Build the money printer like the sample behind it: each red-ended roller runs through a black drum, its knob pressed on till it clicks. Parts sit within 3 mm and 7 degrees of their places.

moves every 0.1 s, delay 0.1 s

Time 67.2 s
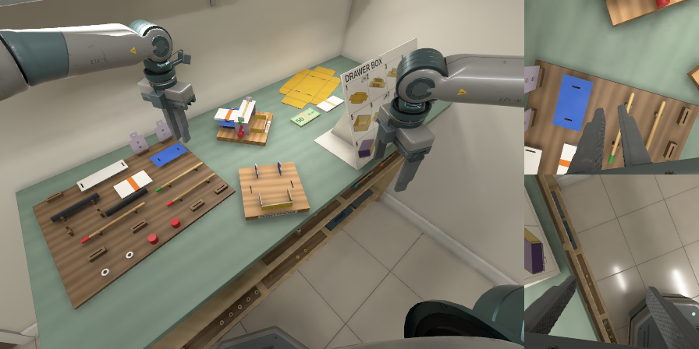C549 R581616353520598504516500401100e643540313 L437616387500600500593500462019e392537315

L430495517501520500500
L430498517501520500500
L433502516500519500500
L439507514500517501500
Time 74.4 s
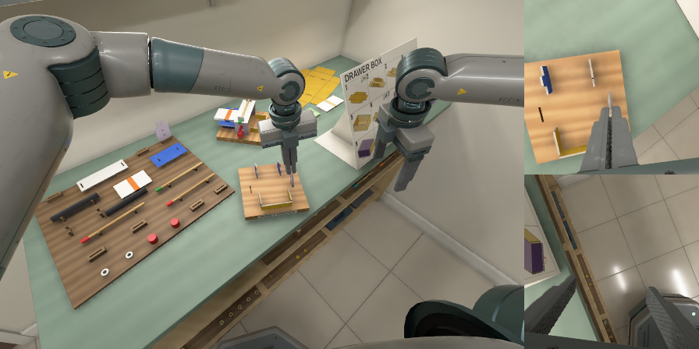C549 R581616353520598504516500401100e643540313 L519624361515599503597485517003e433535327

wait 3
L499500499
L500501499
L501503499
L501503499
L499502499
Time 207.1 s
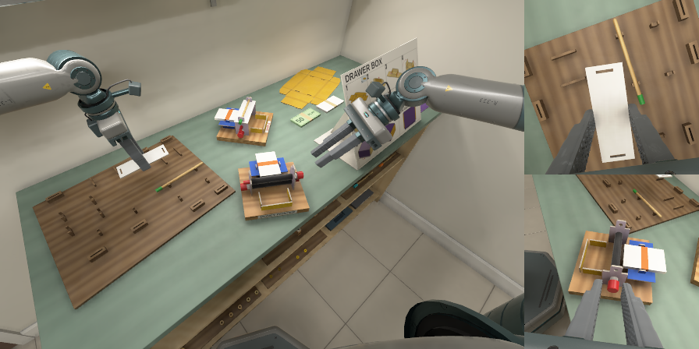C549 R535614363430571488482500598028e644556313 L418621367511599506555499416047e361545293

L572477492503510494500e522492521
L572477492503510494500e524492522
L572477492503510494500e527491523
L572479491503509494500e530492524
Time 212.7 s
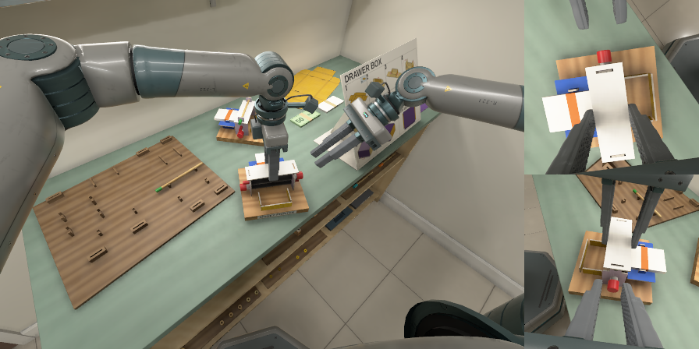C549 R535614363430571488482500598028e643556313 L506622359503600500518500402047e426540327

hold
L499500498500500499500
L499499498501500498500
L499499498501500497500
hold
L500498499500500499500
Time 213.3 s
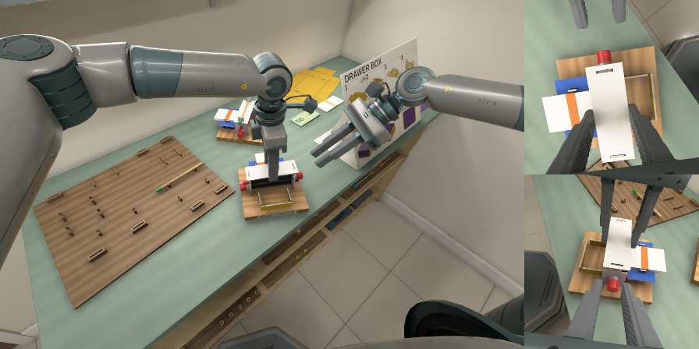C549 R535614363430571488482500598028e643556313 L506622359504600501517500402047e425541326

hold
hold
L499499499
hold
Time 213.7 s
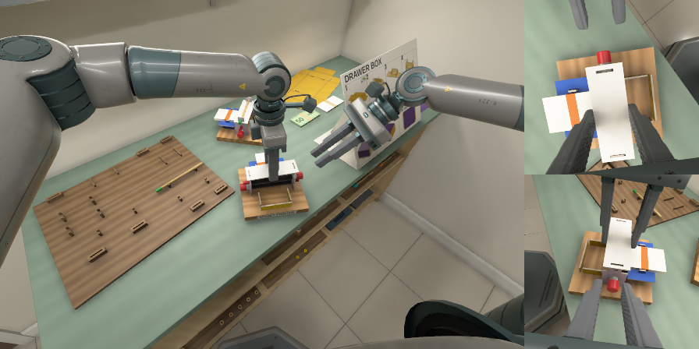C549 R535614363430571488482500598028e643556313 L506621359505600501517500402047e424541326

L498500499500500501500
L498500499500500502500
L499501499
L500500499500500502500
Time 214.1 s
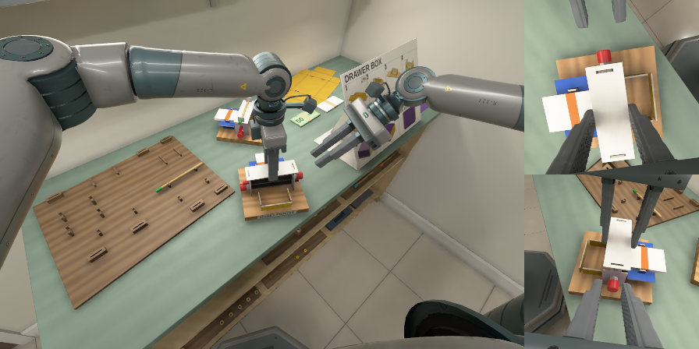C549 R535614363430571488482500598028e643556313 L505622359504600500517500402047e425541326

hold
L499500498
hold
hold
L499500499500500499500
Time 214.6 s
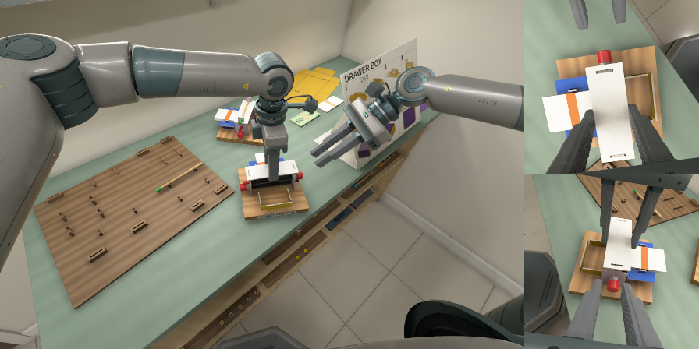C549 R535614363430571488482500598028e643556313 L506622359503600501518500402047e426540326

L499499499500500498500
hold
hold
L500498498500500499500
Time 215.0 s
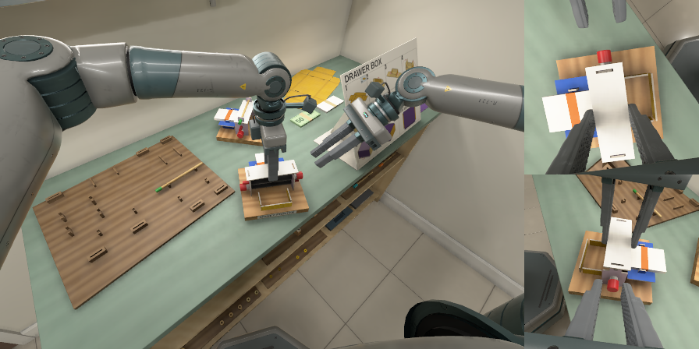C549 R535614363430571488482500598028e643556313 L505622359505600501518500402047e424541326

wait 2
L499499499
hold
L498500499500500501500
L498500499500500502500
L498500498500500503500
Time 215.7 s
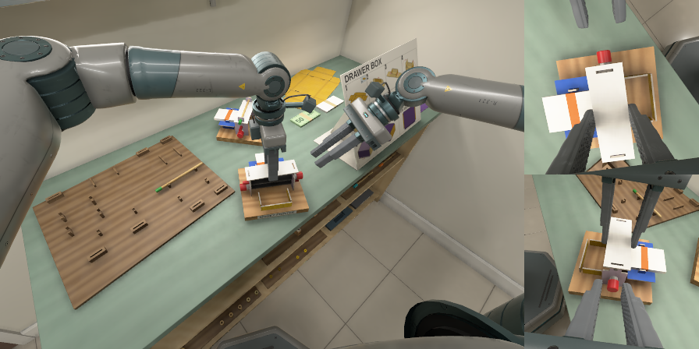C549 R535614363430571488482500598028e643556313 L505622359505600500518499402047e424541326

L499500499
hold
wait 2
L499500498500500499500
L499499499500500498500
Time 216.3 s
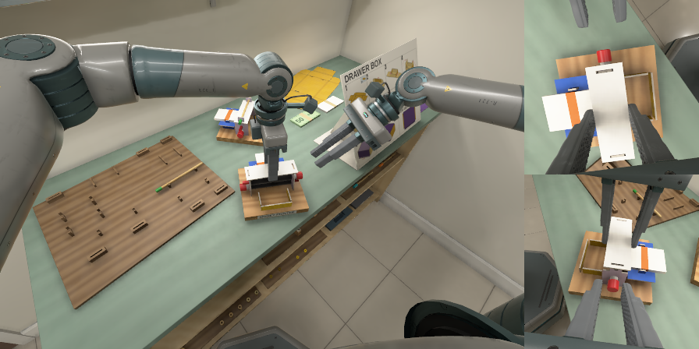C549 R535614363430571488482500598028e643556313 L505622359503600500518500402047e425540327

hold
L499498499
hold
hold
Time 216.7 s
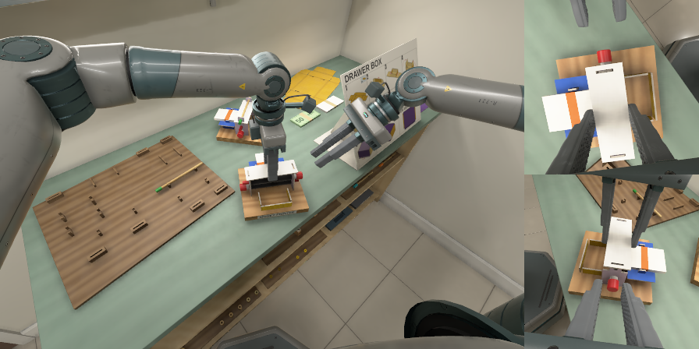C549 R535614363430571488482500598028e643556313 L505622359505600500518499402047e424541326

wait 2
L499500499
L498500498500500501500
hold
L499500498500500502500
hold
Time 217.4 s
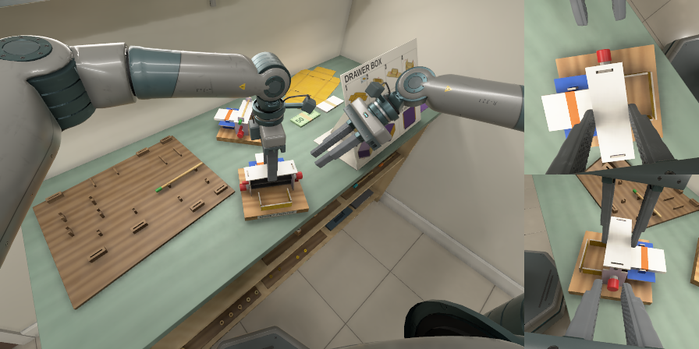C549 R535614363430571488482500598028e643556313 L505622359504600500518500402047e424541326

hold
hold
L499499499
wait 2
L500500499500500502500
L501502499
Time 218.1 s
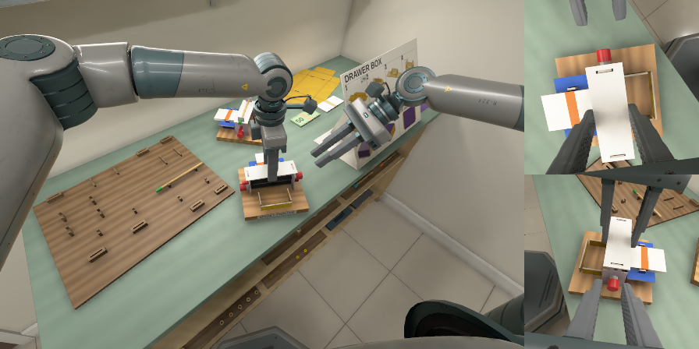C549 R535614363430571488482500598028e643556313 L505622359503600500518500402047e425541326

L502509499500500503500
L502515499
L501514499
L500509499
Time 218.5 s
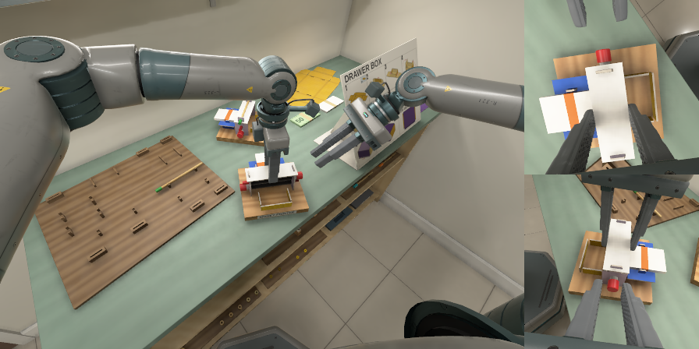C549 R535614363430571488482500598028e643556313 L506624359500600500518500402047e428541327

hold
hold
L499501499
L499499499
L499502499501500497500
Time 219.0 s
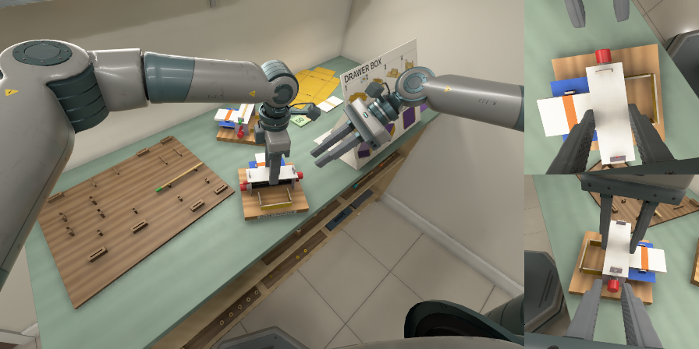C549 R535614363430571488482500598028e643556314 L506625359499600500518500402047e429542327

L499504499501500494500
hold
L499504499501500495500
hold
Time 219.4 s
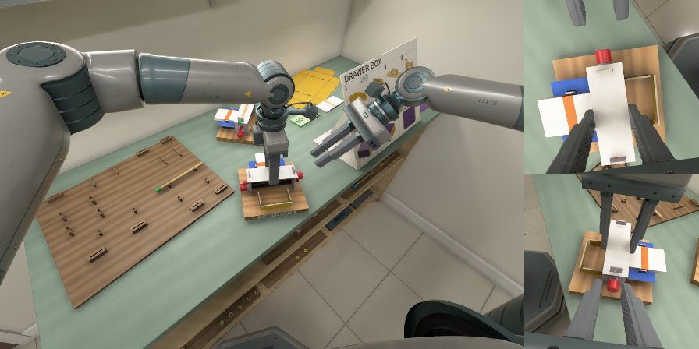C549 R535614363430571488482500598028e643556313 L506626359503600501518500402047e426543327

hold
hold
L499501499
L499499499500500499500
L499502499500500497500
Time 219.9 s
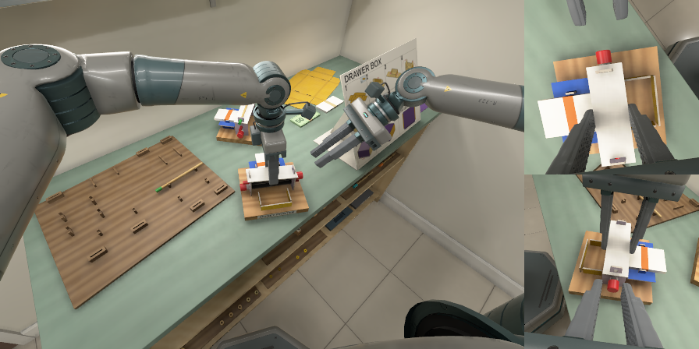C549 R535614363430571488482500598028e643556314 L506626359505600501518500402047e425543327

L499504499501500494500
L500504499501500494500
L499504499
hold
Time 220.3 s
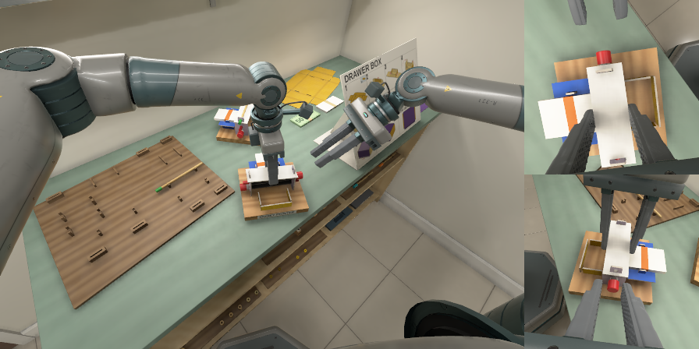C549 R535614363430571488482500598028e643556313 L506626359509600502518500402047e422544327

hold
L500501499
L499499499
L499501499500500497500
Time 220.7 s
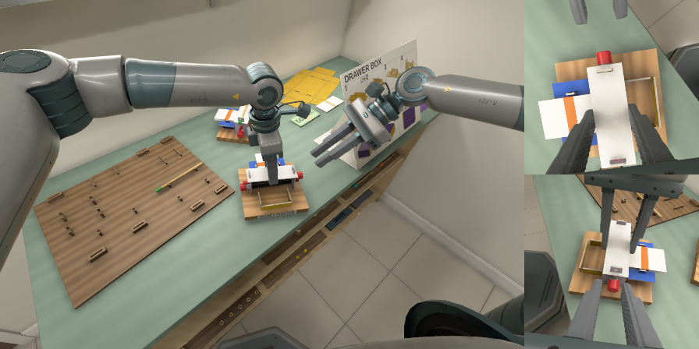C549 R535614363430571488482500598028e643556314 L506626359510599502518500402047e421545326

L499504498501500494500
hold
L499504498
hold
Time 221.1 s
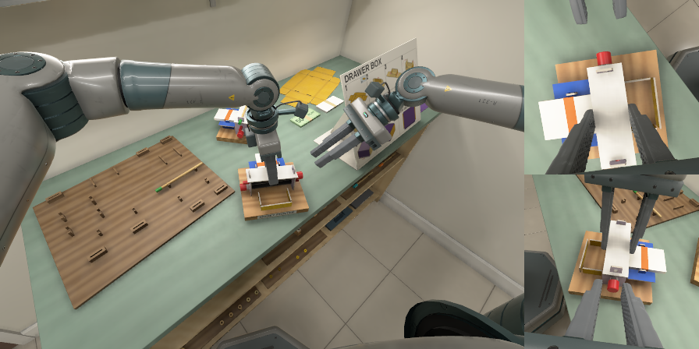C549 R535614363430571488482500598028e643556313 L506626359514599502518500402047e418546326

hold
L500501498
L499499498
L499501498500500497500
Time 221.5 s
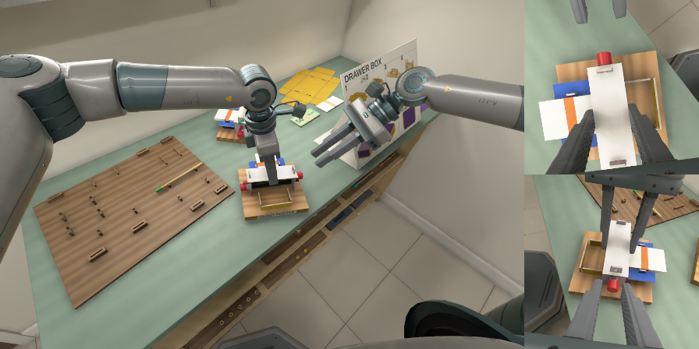C549 R535614363430571488482500598028e643556313 L506626359515599503518500402047e418546326

L499504499501500494500
L500504499501500494500
hold
hold
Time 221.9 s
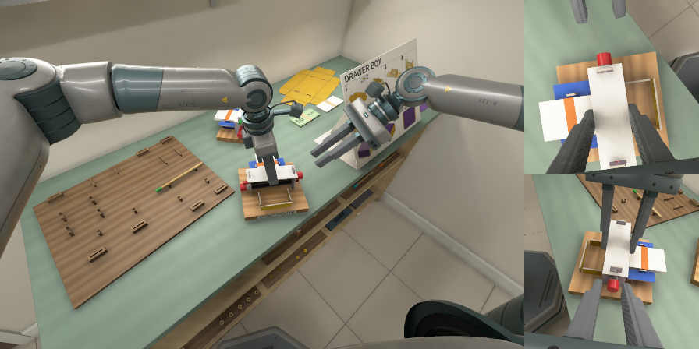C549 R535614363430571488482500598028e643556313 L506626359519598503518500402047e415547325

hold
L499501499
L499499499500500499500
L499501499500500497500
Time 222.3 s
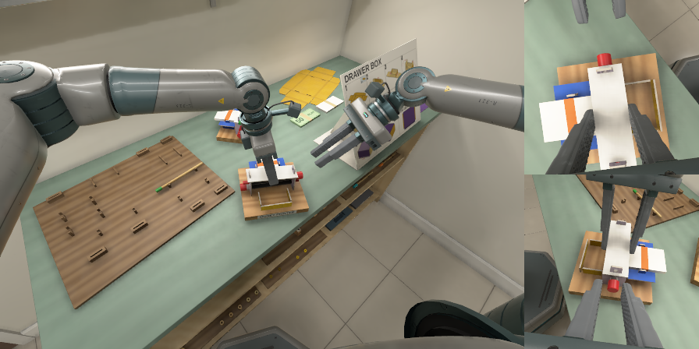C549 R535614363430571488482500598028e643556313 L506626359520598503518500402047e414548325

L499504499501500494500
L499504499501500494500
L499504499
hold
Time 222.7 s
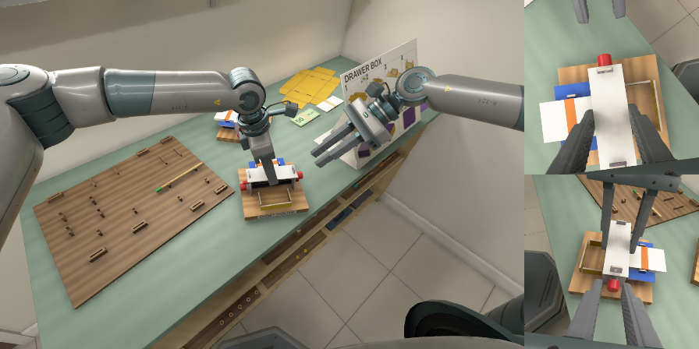C549 R535614363430571488482500598028e643556313 L506626359524597504518500402047e412549324

hold
L499501499
L499499499500500499500
L499500498500500497500
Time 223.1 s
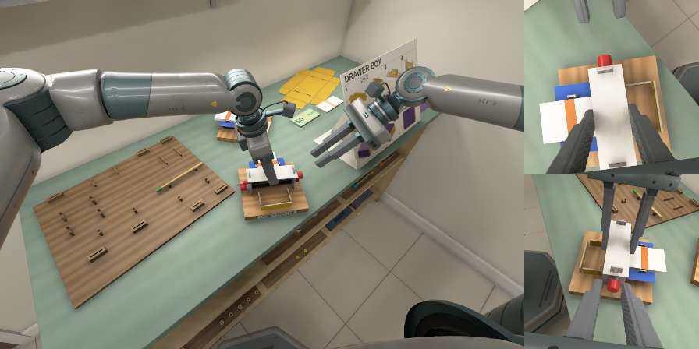C549 R535614363430571488482500598028e643556313 L506626359526597504518500402047e411550324

L500502498501500495500
L500503498501500495500
hold
hold
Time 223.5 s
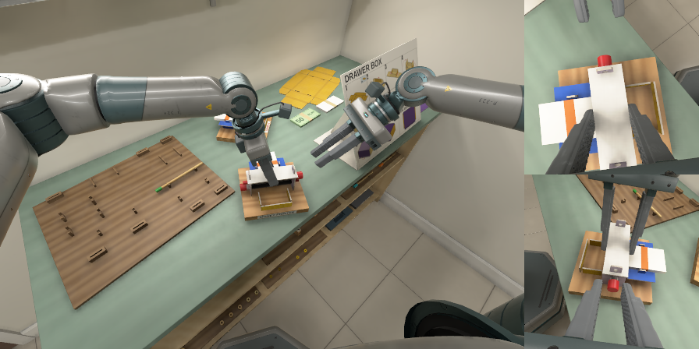C549 R535614363430571488482500598028e643556313 L506627359530595505518499402047e408552323

hold
L500501498500500499510
L500500498500500499508
hold
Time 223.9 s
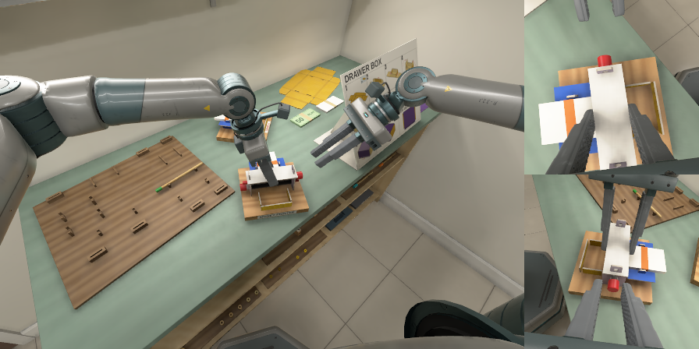C549 R535614363430571488482500598028e643556313 L506627359530595505518499402049e408552323

hold
L500497499
L500491499e501494501
L498482499e500488500
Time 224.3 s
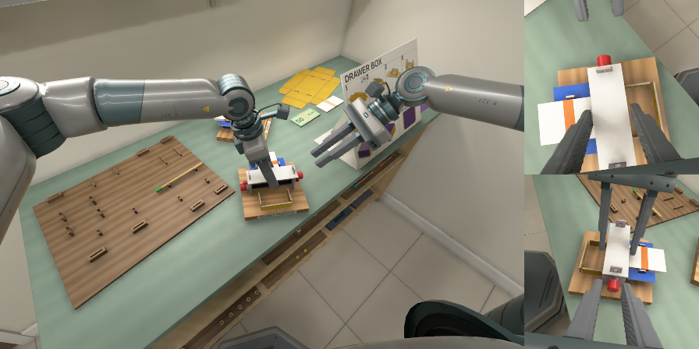C549 R535614363430571488482500598028e644556313 L506627359531595505518499402055e408553323

Re499503501 L493471499500499500500e493481497
L483466498500497500500
L465469497500493500500
L448477497500489500500
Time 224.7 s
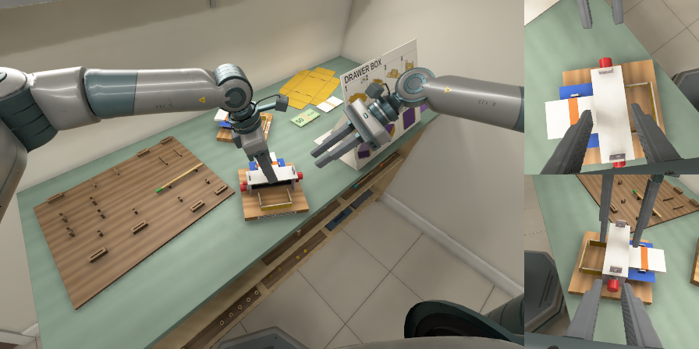C549 R535614363430571488482500598028e643556313 L505621359531595505519499402055e406548322

L433488496500486500500
L427498496500485500471
L425506496500485500500
L426512495500485500500e444506465
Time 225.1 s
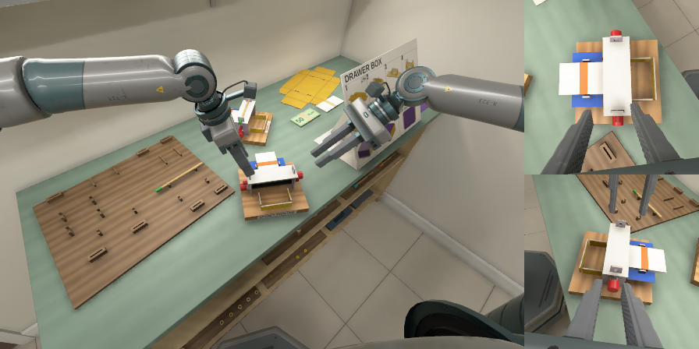C549 R535614363430571488482500598028e644556313 L487615358530595510532500405040e390544315

L426516495500485500500e447506463
L426517495500485501500
L426518496500485501500
L426519496500485501500
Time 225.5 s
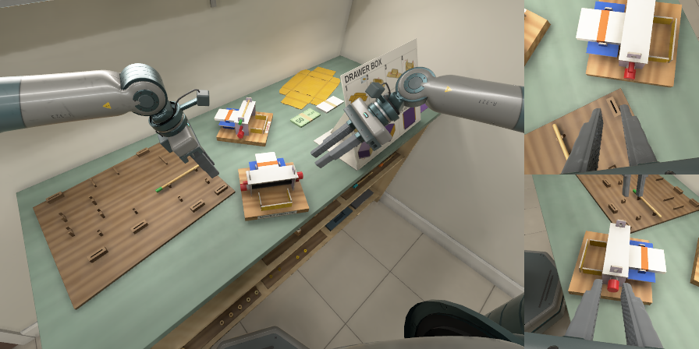C549 R535614363430571488482500598028e644557313 L463619357528595515547500412026e372546303

L426519496500485500500
L426519495500485500500
L431518495500486500500e466510459
L438517496500487501500e473508465
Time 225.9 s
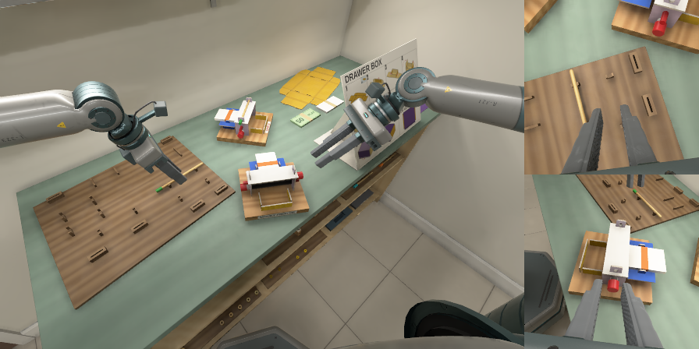C549 R535614363430571488482500598028e644557313 L440626356525595519561500421026e358550289

L455517497500491501500e483505477
L472517498500494501500
L487512499
hold
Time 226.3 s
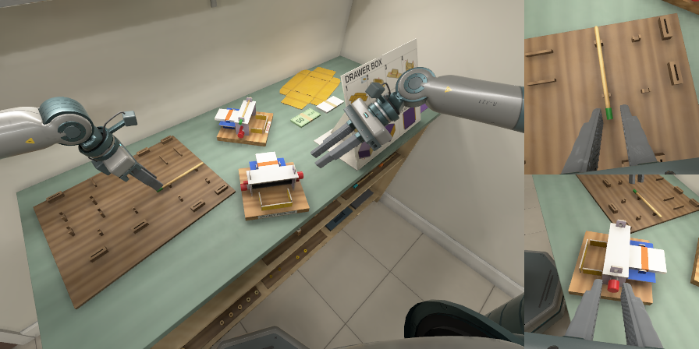C549 R535614363430571488482500598028e644557313 L424631355523595522570500428026e351552280

hold
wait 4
L501500499
hold
hold
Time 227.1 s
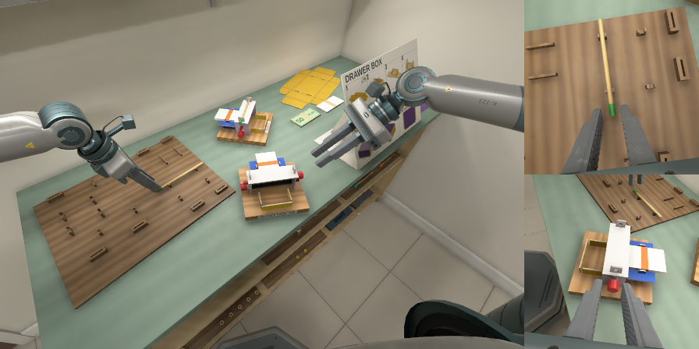C549 R535614363430571488482500598028e644557313 L423633355522595522570500429026e351552279

hold
L500507499
L500514499
L500520499
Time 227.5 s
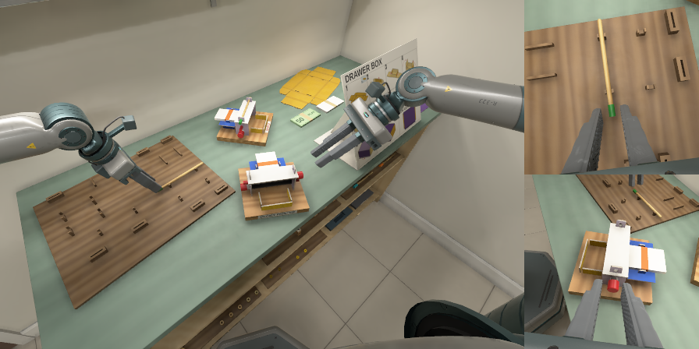C549 R535614363430571488482500598028e644557313 L423634355522595522570500429026e351553280

L499521499
L499515500
hold
hold
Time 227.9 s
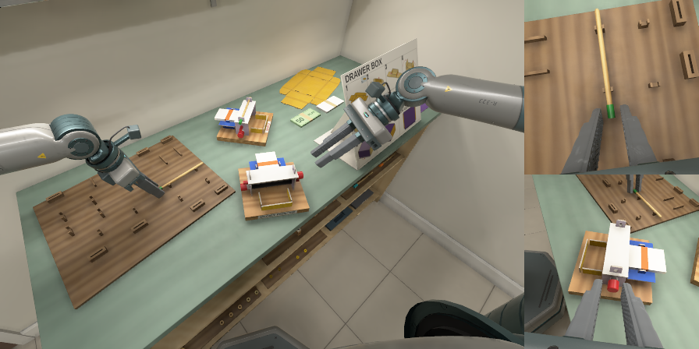C549 R535614363430571488482500598028e644557313 L423640355522595522570500429026e351556280

L500500499501500500474
hold
hold
hold
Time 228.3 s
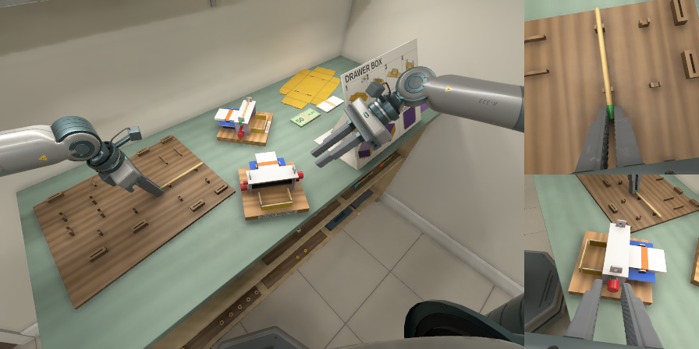C549 R535614363430571488482500598028e644557313 L423641356522595522570501429009e351557280

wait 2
L499491499
L501482498500501500500
L509471497500506500500
L520464494500513500500
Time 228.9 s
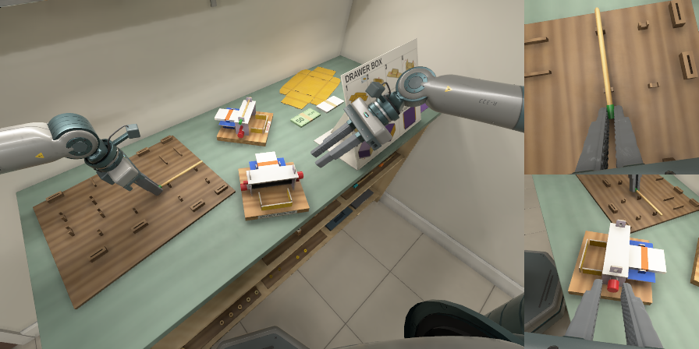C549 R535614363430571488482500598028e644557313 L423638355522595522570501429009e351556280

L536460491500523500500
Re498502502 L548459487500532500500e518480524
L555460486499536500500e523480530
L555463485499537500500e525482531
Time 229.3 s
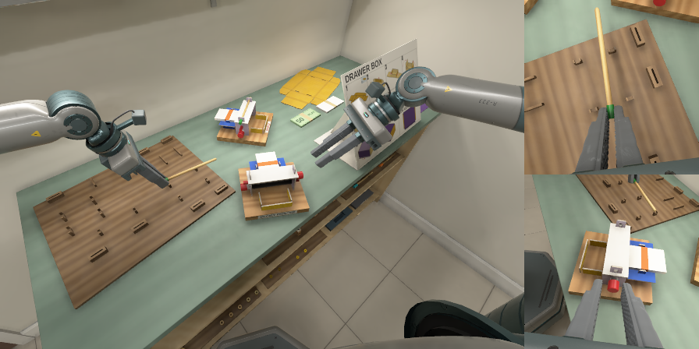C549 R535614363430571488482500598028e644557313 L434626353527595516550501413009e353551283

L545480487499530499500e523491527
L533497490500522499500e517503520
L518513494500512499500e510510512
L508518496
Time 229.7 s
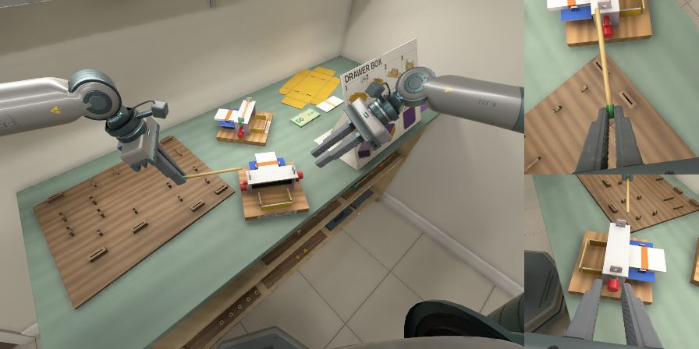C549 R535614363430571488482500598028e644557313 L448620349530595506520500402009e360546292

L502515498
hold
hold
hold
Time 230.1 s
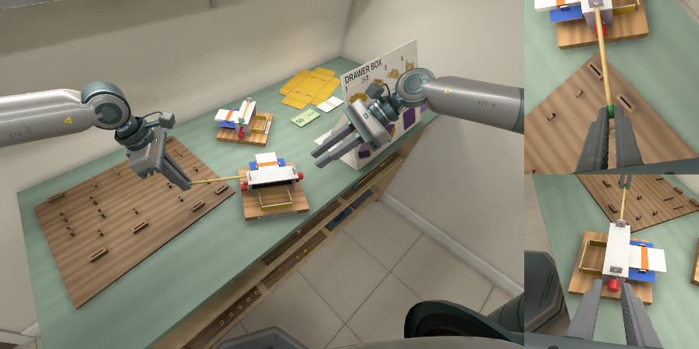C549 R535615363430571488482500598028e644557313 L449625349531595506517500402009e362550293

hold
L501499499
L503499499
L505499500
L506499500
L506499500
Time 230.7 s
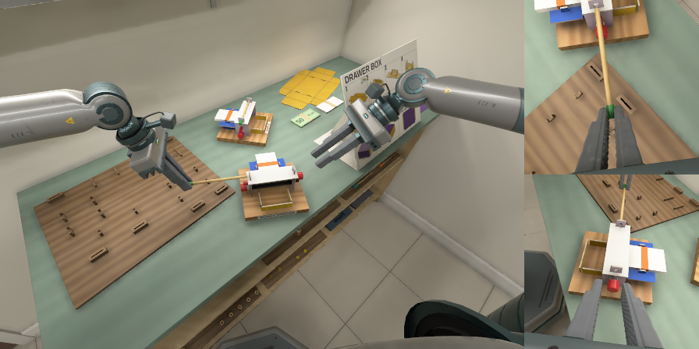C549 R535614363430571488482500598028e644557313 L450625349531595506518500402009e362550294

L506499500
L506499500
L507499500
L506499500
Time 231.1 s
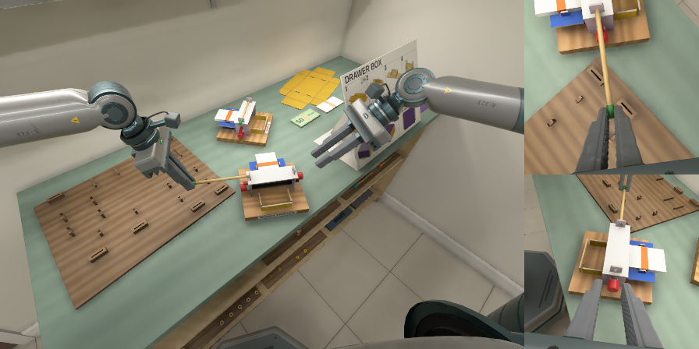C549 R535615363430571488482500598028e644557313 L452625350531595506518500402009e363550295

hold
hold
hold
hold
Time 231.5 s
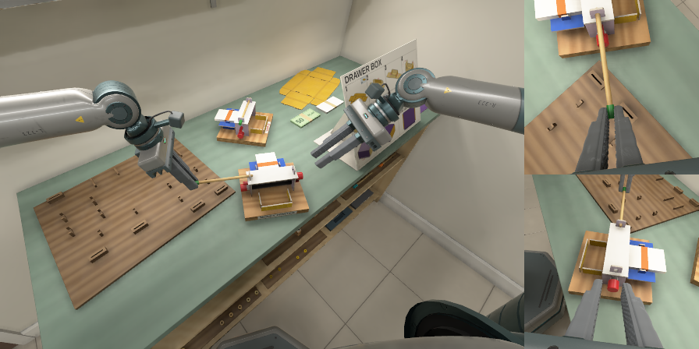C549 R535615363430571488482500598028e644557313 L454625350531595506518500402009e364550296

L506499500
L514499502
L525499503
L532499505
L537499505
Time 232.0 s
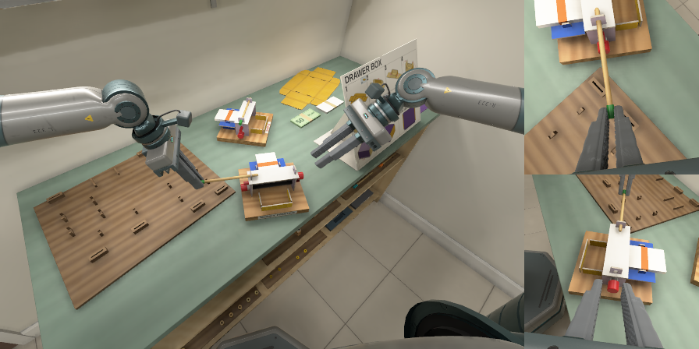C549 R535614363430571488482500598028e644557313 L459625351531595505518500402009e367550299

L538499505
L539499505
L538499505e532499523
L534499505e529498520
